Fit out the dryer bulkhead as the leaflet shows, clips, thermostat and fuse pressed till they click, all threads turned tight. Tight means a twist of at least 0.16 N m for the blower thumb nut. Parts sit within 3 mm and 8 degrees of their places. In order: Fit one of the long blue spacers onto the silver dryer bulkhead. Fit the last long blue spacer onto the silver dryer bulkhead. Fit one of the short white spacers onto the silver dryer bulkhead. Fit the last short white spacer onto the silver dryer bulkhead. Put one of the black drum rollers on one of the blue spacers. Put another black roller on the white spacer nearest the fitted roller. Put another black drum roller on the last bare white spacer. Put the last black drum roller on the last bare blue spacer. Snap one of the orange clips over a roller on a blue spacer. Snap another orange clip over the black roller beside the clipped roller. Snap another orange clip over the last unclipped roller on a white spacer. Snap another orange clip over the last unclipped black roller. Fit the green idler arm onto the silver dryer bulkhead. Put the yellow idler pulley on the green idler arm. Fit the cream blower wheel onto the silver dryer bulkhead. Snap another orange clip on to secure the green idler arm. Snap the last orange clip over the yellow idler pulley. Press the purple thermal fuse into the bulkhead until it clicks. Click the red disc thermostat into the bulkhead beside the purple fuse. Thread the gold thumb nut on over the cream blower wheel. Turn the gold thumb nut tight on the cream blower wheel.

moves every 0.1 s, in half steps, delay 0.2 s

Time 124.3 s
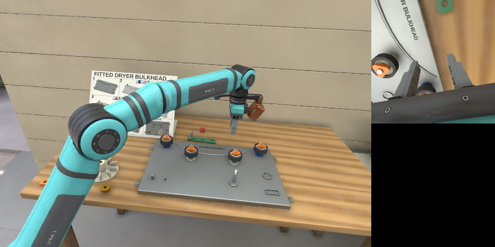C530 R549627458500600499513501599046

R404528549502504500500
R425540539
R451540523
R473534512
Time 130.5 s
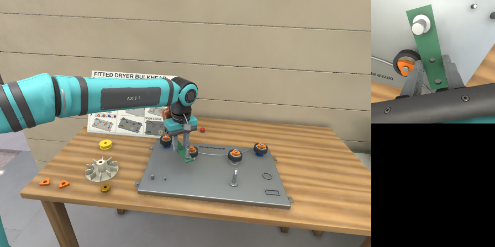C530 R498630421500600500415500448032

R474498458500456500500
R473500458499456499500
R473500459499456499500
R473504460499456498500
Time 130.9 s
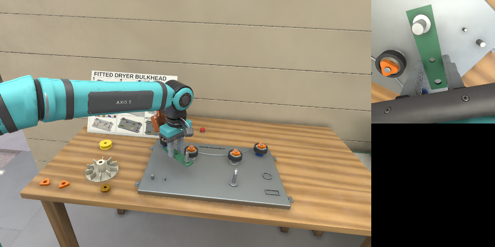C530 R493630414499600500432500426032

R476504461500454500500
R475506461500454500500
R476508461498454501500
R476514462498456501500
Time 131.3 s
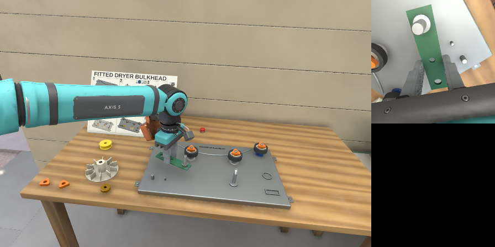C530 R489632407500600500456500410032

R479520465500458500500
R484524473500466500500
R488524482500474500500
R495518493
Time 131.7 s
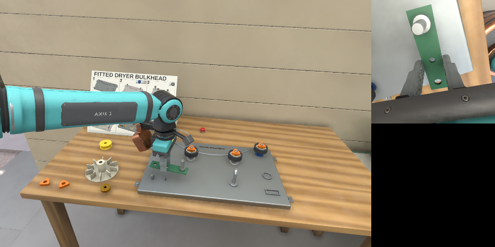C530 R485635400499600500481500402032

hold
hold
R498496498500500498500
hold
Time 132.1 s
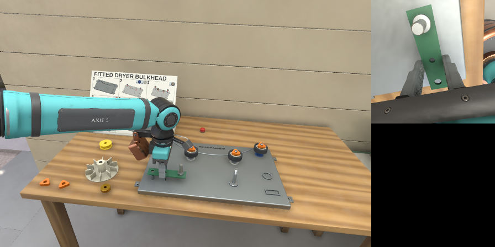C530 R485639399499600500490499401032

hold
hold
hold
hold
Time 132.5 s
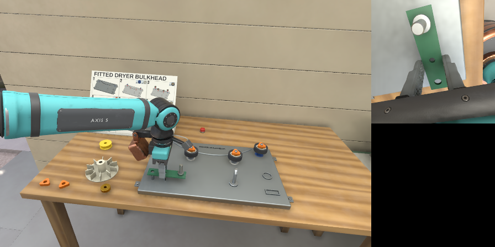C530 R485639399500600499490499401032

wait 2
R498504498
R498510498502498500500
R498512500
R498510500
R498508500
R498512498
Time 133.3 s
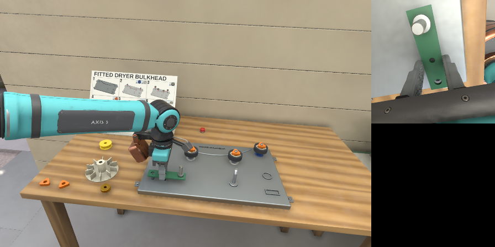C530 R485641399500600500491500400032

R498516498
R498520498500500498500
R498518498
R498510498
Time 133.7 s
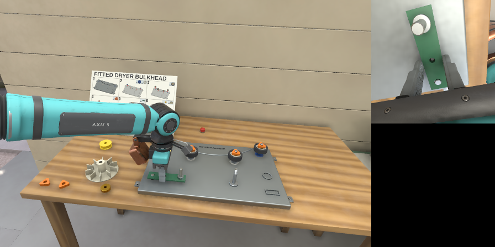C530 R484644399500600500491500400032

R498502500
hold
hold
R498498500500500500511
hold
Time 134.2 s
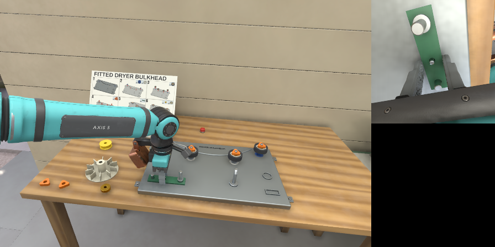C530 R484646399500600500491500400032

hold
hold
R498486498
R494468501
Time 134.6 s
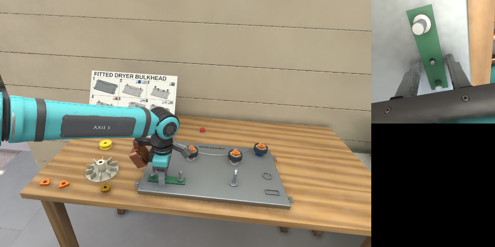C530 R484647399500600500491500400043

R477456514500502500523
R449454537500504500500
R423464560500506500500
R407476572500506500500
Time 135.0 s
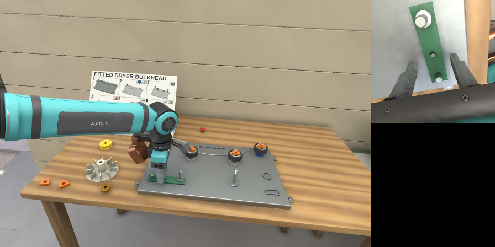C530 R481641401500600500490500401066

R400486576500506500500
R399494577502506500500
R399496576502508502500
R400498575502508502500
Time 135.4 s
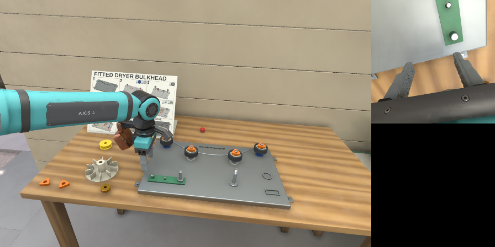C530 R464638414501600499486499401066

R399498576500508502500
R399498576500506500500
R398498578500506502500
R401500576502506502500
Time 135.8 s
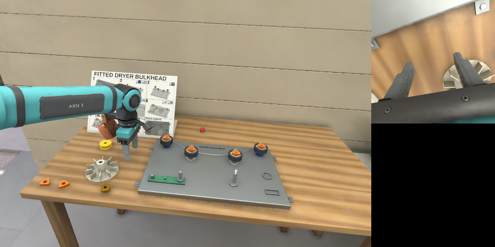C530 R447638428501600499481499402066

R399500577502508502500
R402502576
R407504570500506502500
R418508563500506502500
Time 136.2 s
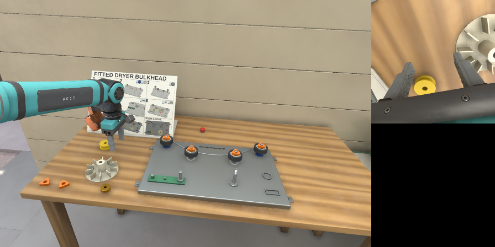C530 R427638443501600500477500403066

R436512549
R455512532
R475512517
R489506507
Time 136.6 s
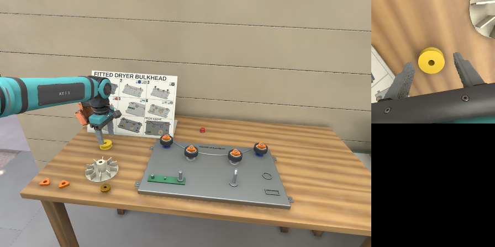C530 R416641452500600499474499403066

hold
hold
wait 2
R499496498500502500500
R501496498
